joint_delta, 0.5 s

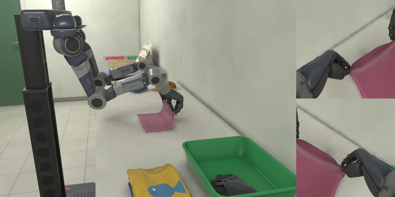R joints -27 28 37 85 1 -72 -12, 580 -146 906, 2 17 -98, 100 6 3, 0, tips 17 42 123, 24 56 126, 4 53 125, -12 48 121, -28 50 109. L joints 6 27 -25 83 9 -67 20, 581 67 907, 2 -18 -98, -100 8 -4, 0, tips 15 -38 125, 23 -52 126, 3 -47 125, -12 -47 121, -28 -49 109. Torso joints 650. Base. Camera 222 -1361 1377, 17 94 -31, 98 -18 -1

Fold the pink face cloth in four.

R415272507670612667550500t501522490i496484494m500494497r500500500l500500500 L526297485666390654482500t503472488i496518492m501506496r500500500l500500500 B500500500
